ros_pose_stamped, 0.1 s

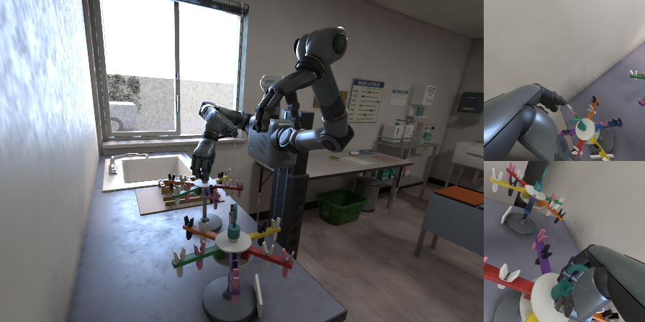R 510 266 220, 1 0 -100, 72 70 1, 19, tips 14 30 123, 25 66 124, 6 66 124, -14 62 121. L 438 606 460, 0 0 -100, -100 0 0, 96, tips 17 13 122, 29 -106 123, 6 -107 125, -18 -107 121. Base. Camera 781 1092 535, -44 -85 -28, -90 44 6
right_pose: {position: {x: 0.5105, y: 0.2659, z: 0.2202}, orientation: {x: 0.390, y: 0.921, z: 0.004, w: 0.003}}
right_gripper: {position: 0.0192}
right_thumb: {thumb_x: 0.0140, thumb_y: 0.0303, thumb_z: 0.1227}
right_index: {index_x: 0.0253, index_y: 0.0662, index_z: 0.1245}
right_middle: {middle_x: 0.0056, middle_y: 0.0658, middle_z: 0.1240}
right_ring: {ring_x: -0.0139, ring_y: 0.0616, ring_z: 0.1213}
left_pose: {position: {x: 0.4383, y: 0.6058, z: 0.4603}, orientation: {x: 0.708, y: -0.706, z: 0.001, w: 0.000}}
left_gripper: {position: 0.0960}
left_thumb: {thumb_x: 0.0169, thumb_y: 0.0126, thumb_z: 0.1220}
left_index: {index_x: 0.0291, index_y: -0.1060, index_z: 0.1235}
left_middle: {middle_x: 0.0056, middle_y: -0.1069, middle_z: 0.1246}
left_ring: {ring_x: -0.0180, ring_y: -0.1070, ring_z: 0.1210}
base: {forward: 0.0000, left: 0.0000, turn_left: 0.000}

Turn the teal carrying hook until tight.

right_pose: {position: {x: 0.5113, y: 0.2668, z: 0.2170}, orientation: {x: 0.512, y: 0.859, z: 0.000, w: 0.001}}
right_gripper: {position: 0.0045}
right_thumb: {thumb_x: 0.0224, thumb_y: 0.0636, thumb_z: 0.1083}
right_index: {index_x: 0.0233, index_y: 0.0447, index_z: 0.1165}
right_middle: {middle_x: 0.0056, middle_y: 0.0556, middle_z: 0.1198}
right_ring: {ring_x: -0.0141, ring_y: 0.0616, ring_z: 0.1214}
left_pose: {position: {x: 0.4396, y: 0.6063, z: 0.4594}, orientation: {x: 0.708, y: -0.706, z: 0.000, w: 0.001}}
base: {forward: -0.0001, left: 0.0000, turn_left: -0.001}
